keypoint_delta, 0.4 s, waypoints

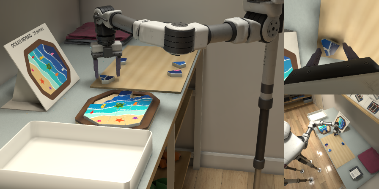R -141 587 1690, 0 100 0, 97 0 22, 70. Base. Camera 626, -1 37 93, 100 2 0

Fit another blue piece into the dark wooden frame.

R500505500 B500500500
